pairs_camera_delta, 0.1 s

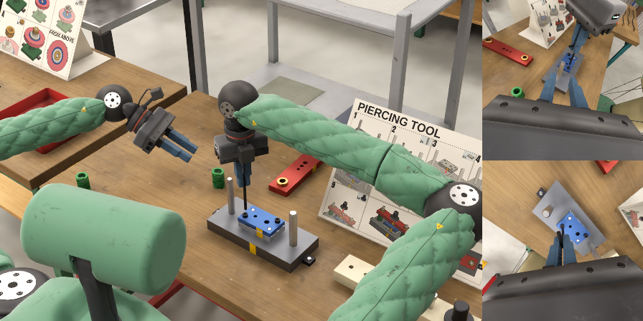R 5 45 1614, 5 81 58, 95 -22 23, 5. L -122 -19 1662, 83 55 4, -34 56 -75, 26. Camera 1149, -4 -81 -59

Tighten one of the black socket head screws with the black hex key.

R: position x=-2 y=+5 z=+4 rotation rx=+0.3 ry=-1.5 rz=-0.4 grip=-5 | L: position x=+1 y=+0 z=+0 rotation rx=+0.1 ry=+0.0 rz=+0.0
